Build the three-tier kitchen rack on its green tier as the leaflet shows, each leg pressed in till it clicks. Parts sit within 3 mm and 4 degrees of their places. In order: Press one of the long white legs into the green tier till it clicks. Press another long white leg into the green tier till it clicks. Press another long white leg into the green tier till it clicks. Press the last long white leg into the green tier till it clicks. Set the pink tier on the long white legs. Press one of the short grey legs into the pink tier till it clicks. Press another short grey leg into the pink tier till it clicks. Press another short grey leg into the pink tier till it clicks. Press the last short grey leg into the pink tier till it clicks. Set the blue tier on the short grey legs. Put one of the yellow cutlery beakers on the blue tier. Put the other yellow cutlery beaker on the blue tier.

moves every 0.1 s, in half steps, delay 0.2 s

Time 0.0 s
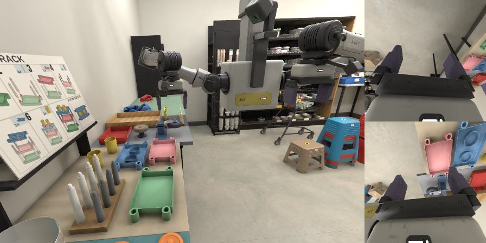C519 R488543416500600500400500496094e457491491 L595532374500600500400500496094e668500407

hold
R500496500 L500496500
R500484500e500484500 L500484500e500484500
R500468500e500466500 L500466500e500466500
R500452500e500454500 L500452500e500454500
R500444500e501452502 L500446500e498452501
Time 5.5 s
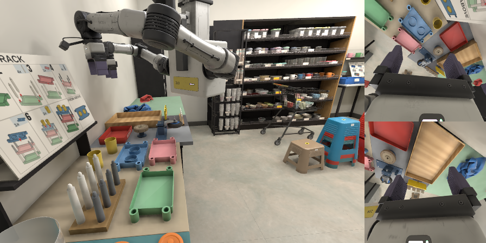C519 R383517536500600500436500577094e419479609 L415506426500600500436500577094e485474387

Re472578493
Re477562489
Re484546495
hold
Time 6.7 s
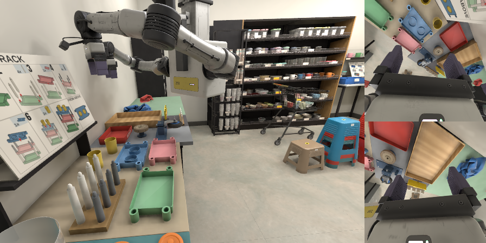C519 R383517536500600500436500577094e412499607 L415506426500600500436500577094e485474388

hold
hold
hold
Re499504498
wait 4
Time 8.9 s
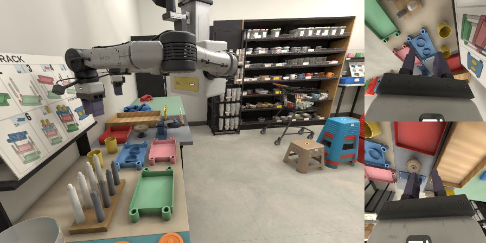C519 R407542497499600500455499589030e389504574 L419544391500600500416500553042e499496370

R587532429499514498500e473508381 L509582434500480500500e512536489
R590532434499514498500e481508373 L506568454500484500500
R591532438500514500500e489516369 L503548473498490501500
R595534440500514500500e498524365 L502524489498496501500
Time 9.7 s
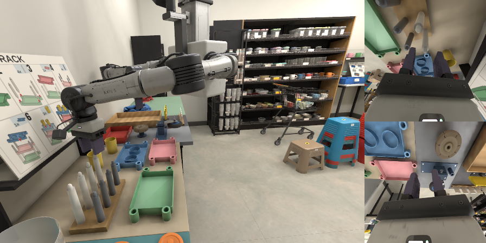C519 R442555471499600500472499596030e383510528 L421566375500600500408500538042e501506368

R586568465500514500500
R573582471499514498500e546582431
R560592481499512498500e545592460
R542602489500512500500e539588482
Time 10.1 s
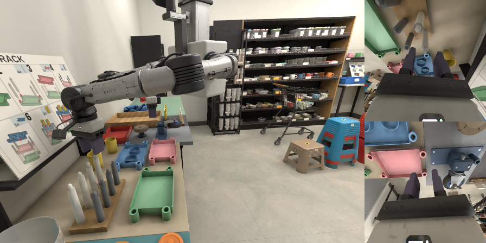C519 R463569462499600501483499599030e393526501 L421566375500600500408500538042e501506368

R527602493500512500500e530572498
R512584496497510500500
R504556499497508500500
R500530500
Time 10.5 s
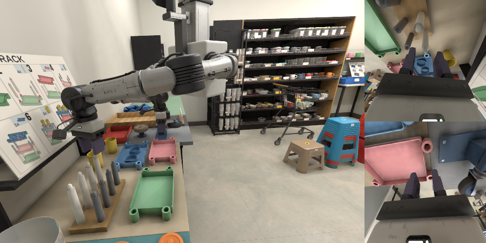C519 R471587459500600501491499600030e399539499 L421566375500600500408500538042e501506368

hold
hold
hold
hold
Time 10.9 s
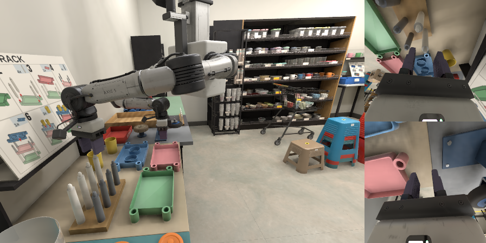C519 R471595459500600500495500600030e401544500 L421566375500600500408500538042e501506368

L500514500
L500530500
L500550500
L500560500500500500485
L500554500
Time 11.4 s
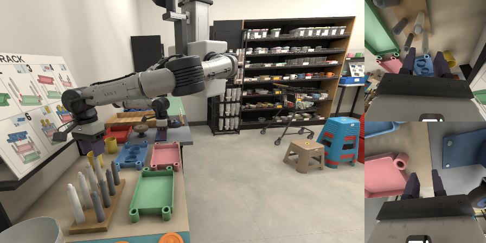C519 R471595459500600500495500600030e401544500 L421570375500600500408500538042e501510369

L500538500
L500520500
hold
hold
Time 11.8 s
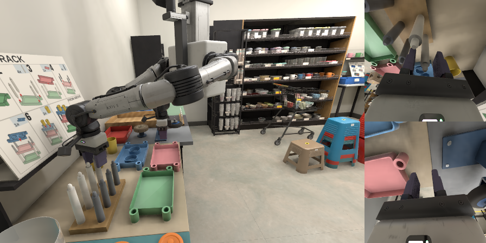C519 R471595459500600500495500600030e401544500 L421580375500600500408500538031e500515370

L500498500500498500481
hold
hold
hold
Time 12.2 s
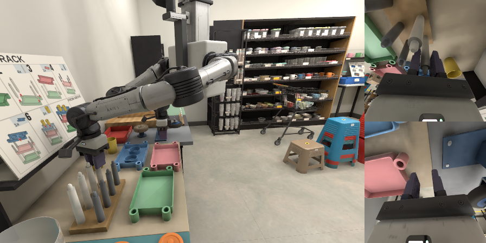C519 R471595459500600500495500600030e401544500 L421580375500600500407500538018e500515370

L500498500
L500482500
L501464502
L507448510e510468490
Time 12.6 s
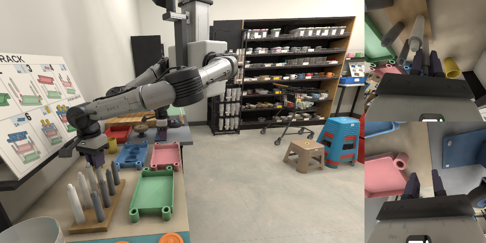C519 R471595459500600500495500600030e401544500 L421579375500600500407500537017e500514370

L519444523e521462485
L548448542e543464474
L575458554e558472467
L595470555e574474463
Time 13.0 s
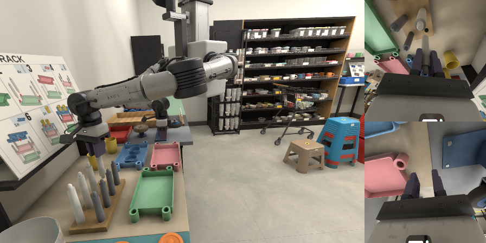C519 R471595459500600500495500600030e401544500 L426568380500600499407500537017e505507366

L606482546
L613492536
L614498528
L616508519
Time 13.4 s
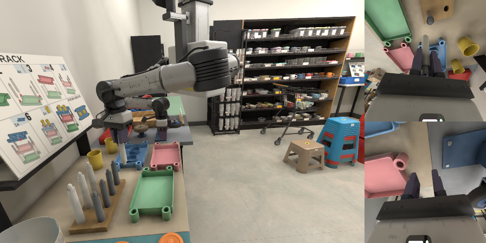C519 R471595459500600500495500600030e401544500 L447564389499600499407500537017e521503359

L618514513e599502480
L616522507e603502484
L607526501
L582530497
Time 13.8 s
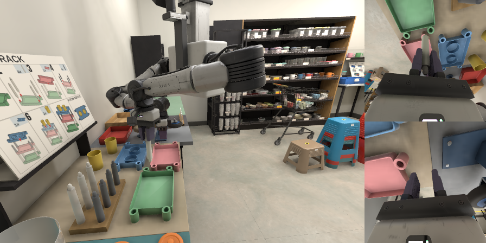C519 R471595459500600500495500600030e401543500 L470566392500600500407500537017e541504355

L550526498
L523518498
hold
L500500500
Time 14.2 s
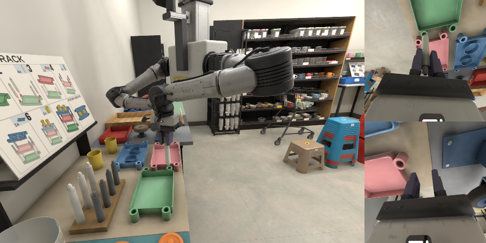C519 R471595459500600500495500600030e401543501 L482571392500600500407500537017e552506354

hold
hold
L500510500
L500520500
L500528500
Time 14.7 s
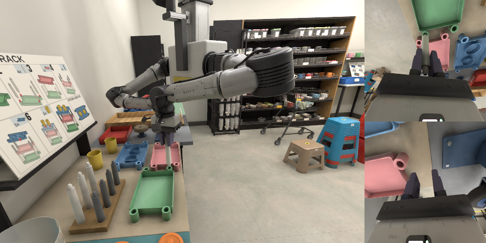C519 R471595459500600500495500600030e401543500 L483572392500600500407500537017e553507354

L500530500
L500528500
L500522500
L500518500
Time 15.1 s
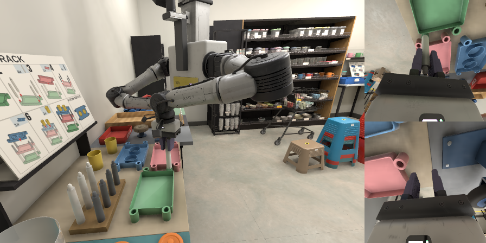C519 R471595459500600500495500600030e401543500 L483577392500600500407500537017e552509355

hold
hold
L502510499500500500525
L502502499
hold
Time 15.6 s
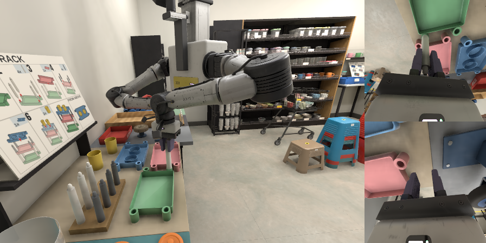C519 R471595459500600500495500600030e401544501 L483577392500600500407500537017e552509355

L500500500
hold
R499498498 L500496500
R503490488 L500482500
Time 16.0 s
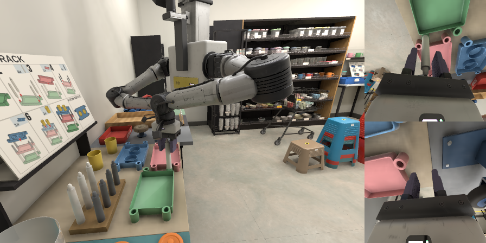C519 R471595459500600500495500600030e401544500 L483577392500600500407500537040e552510355

R509482469 L500464500
R516482444 L499444498e506468498
R521492430 L495434496
R517508443503500500500 L474436484
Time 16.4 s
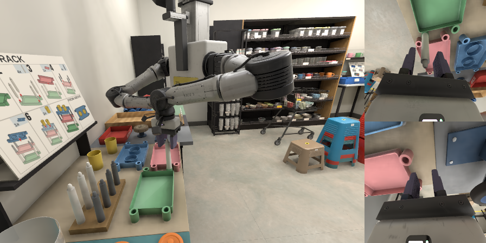C519 R473592453500600500495500600030e403542495 L483570392500600500407500537042e553506354

R510522466 L448448473
R503518488500500500500 L423462462
L407474457
L400482452500502500500e422486508
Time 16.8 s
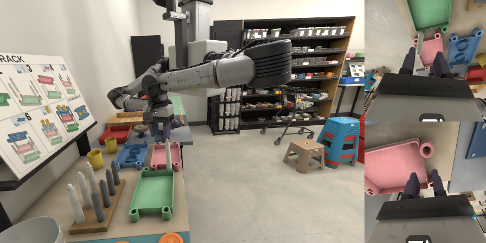C519 R475595445500600501495499600030e407543489 L473559387500600500407500537042e547501354

Re496494498 L399490450
L399500450
L399508453
L400514454
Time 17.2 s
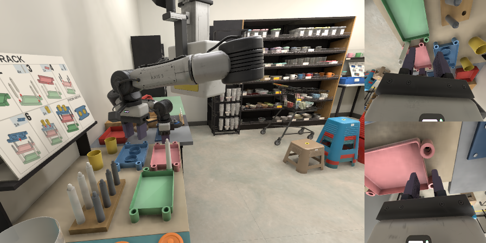C519 R476595445500600501495499600030e407543489 L455556378501600501408500538042e535499356

L400518454
L401528453
L409534457e412522539
L433534470e433520534
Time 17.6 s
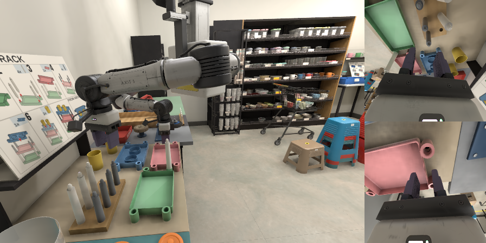C519 R475595445500600501495499600030e407543489 L432560367501600501408500538042e512503363

R500500500 L460530480e458516523
L485520489
L495510496
L500504500
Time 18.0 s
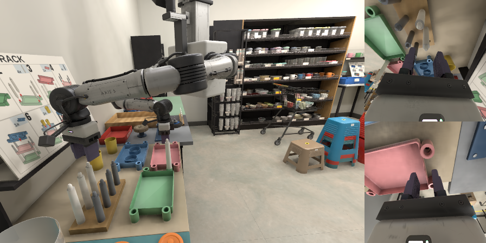C519 R475595445500600501495499600030e407543489 L422565363501600501408500538042e503506367

hold
hold
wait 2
L499514498501500502500
L500530497
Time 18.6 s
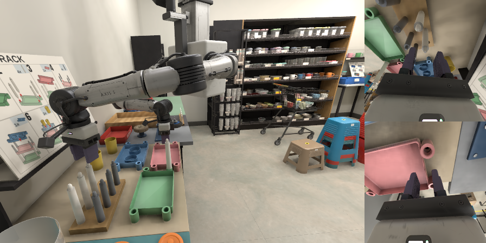C519 R475595445500600501495499600030e407543489 L422566363500600500408500538042e502507368

L502550499
L500558500500500500485
L498554501
L498540501
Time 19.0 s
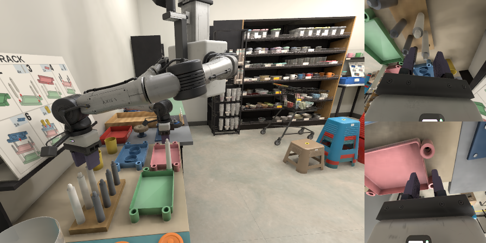C519 R475595445500600501495499600030e407543489 L422575362500600501408499538042e502512369

L500520500
hold
hold
L499500498498500501481
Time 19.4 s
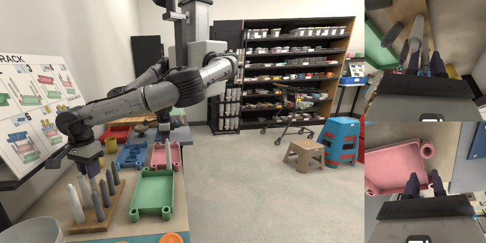C519 R475595445500600501495499600030e407543489 L422580363500600501408499538027e501515369

hold
hold
hold
L500498500
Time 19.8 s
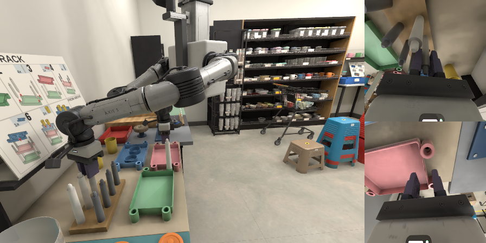C519 R475595445500600501495499600030e407543489 L422580362499600500408499538017e501515369

L500484500
L500464500
L503432498e507460490
L508408497e515442487
L523398488
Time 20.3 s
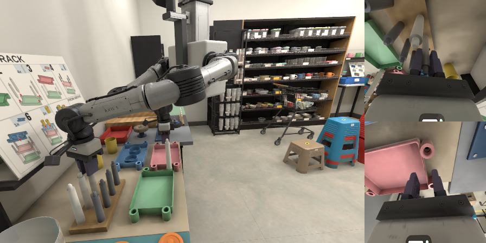C519 R475595445500600501495499600030e407543489 L422575362499600500408499538017e502511368

L545408480
L568424470
L584442466
L594460463
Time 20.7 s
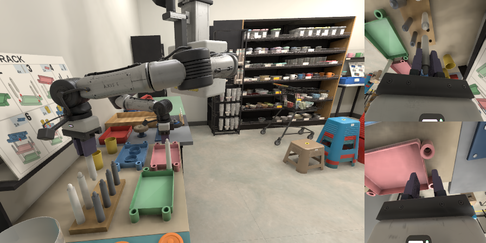C519 R475595445500600500495500600030e407543489 L428556359499600500408499538017e512500363

L602476463e599486470
L606492465e598490475
L606500465
L604512466
